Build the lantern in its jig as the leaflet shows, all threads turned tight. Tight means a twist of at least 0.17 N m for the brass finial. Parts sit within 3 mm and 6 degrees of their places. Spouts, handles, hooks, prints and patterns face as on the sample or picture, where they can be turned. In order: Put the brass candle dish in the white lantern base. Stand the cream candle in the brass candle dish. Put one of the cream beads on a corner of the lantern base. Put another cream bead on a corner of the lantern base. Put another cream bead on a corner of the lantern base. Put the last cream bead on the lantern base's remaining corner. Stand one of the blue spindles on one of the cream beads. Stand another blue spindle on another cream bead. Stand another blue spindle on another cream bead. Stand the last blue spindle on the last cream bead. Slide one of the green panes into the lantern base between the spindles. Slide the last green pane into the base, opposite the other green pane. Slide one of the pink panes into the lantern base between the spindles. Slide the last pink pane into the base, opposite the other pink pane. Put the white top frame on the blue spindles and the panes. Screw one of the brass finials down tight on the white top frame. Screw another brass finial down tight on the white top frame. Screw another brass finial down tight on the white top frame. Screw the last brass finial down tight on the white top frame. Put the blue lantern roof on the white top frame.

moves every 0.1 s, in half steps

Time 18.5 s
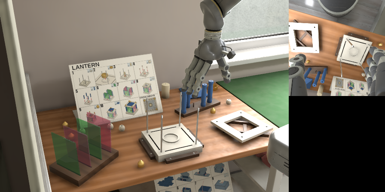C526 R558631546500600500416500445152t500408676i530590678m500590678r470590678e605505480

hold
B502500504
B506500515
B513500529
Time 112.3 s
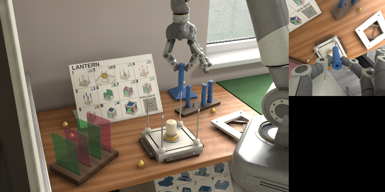C526 R534622569505600499599495485017t500478676i530604673m500518678r470594677e568517485

hold
hold
R502504500
R504508501
R505512503
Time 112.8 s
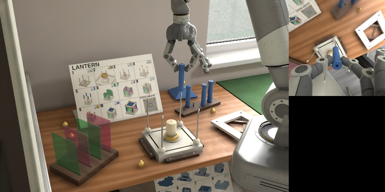C526 R534623569505600499599495485017t500478676i530604673m500518678r470594677e568517485

R503512504500500502500
R502512500
R502512500
R500510500
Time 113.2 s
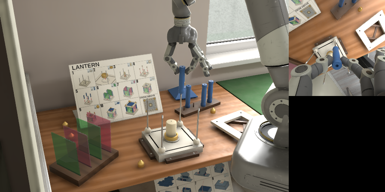C526 R535625569504600499599495485017t500478676i530604673m500518678r470594677e567517486

R498508500
hold
hold
hold
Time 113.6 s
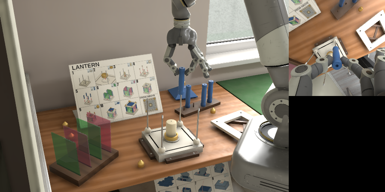C526 R535626569505600499599495485017t500478676i530604673m500518678r470594677e567518486

R502510500
R502524500
R500542500
R498554500
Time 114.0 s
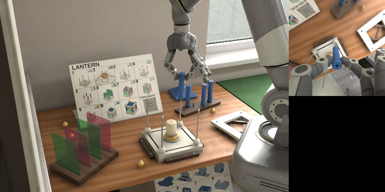C526 R535633569505600499599495485017t500478676i530604673m500518678r470594677e565519488

R500566500
R500572500t500511496m500485494
R500576500t500513495m500482493
R500574498t500514494m500479491
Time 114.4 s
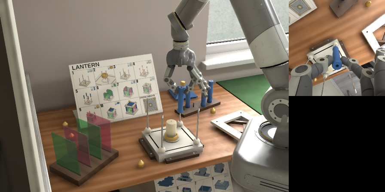C526 R535647569505600499599495485016t500479676i530604673m500518678r470594677e558523493

R500560498t500516494m500476490
R502544500t500517493m500473488
R500528500t500518492m500472487
R500516500t500513495m500480492r500499500
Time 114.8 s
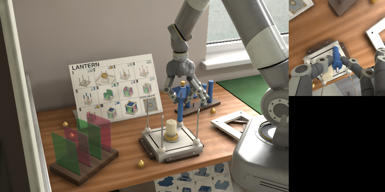C526 R535658569505600499599495485015t500479675i530604673m500518678r470594677e554526497

R500506500t500507498m500488496
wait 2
Rt500508497r500501500
Rt500506498m500491497
Rt500502499i500501499m500497499
R500498500t500499500i500501500m500501500r500499500
R500500500t500498500i500501500m500502500
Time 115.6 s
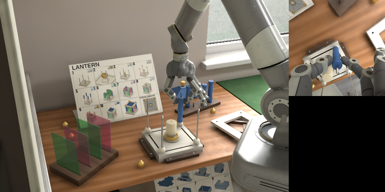C526 R535659569505600499599495485018t500478676i530602674m500519678r470594677e554526497

Rt500497500m500503500
Rt500496500m500504500
Rt500488500i500509494m500512500r500515492
Rt500488500i500515489m500512500r500517491
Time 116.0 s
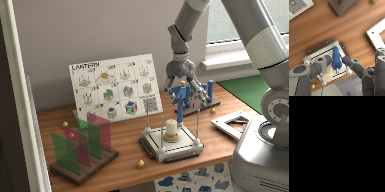C526 R535659569505600499599495485028t500473676i530605672m500525678r470596676e554526497

Ri500513491r500522488
Ri500507495r500519487
Ri500505496r500514490
R500496500i500506495r500508493
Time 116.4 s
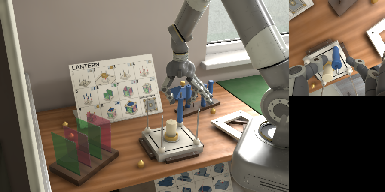C526 R535659569505600499599495485046t500464676i530617664m500534678r470620661e554526497

R500484500i500505496r500504496e512492498
R501468504i500505496r500502498
R504450511500502500500i500505496
R508440529500506500500r500501499
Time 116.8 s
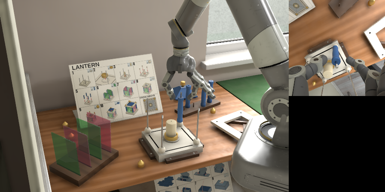C526 R535654570505600499599495485047t500464676i530621660m500534678r470624657e557524495

R513438557500510500500
R521450577498514500500
R524468591498518500500
R525488597500518500500
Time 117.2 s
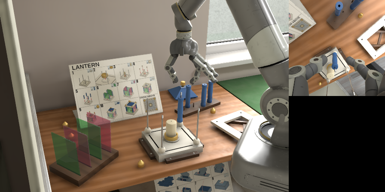C526 R538641583504600499597496476047t500464676i530625657m500534678r470624657e557527501

R525508599500518500500
R525524597500518500500
R524540591502518500500
R522550579502516500500
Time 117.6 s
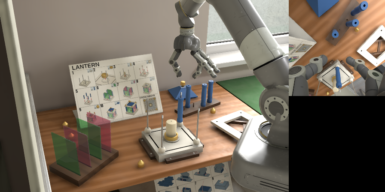C526 R544645607504600497592495461047t500464676i530625657m500534678r470624657e553539518

R517558566502512502500
R511554547502508502500
R507542523
R501524506
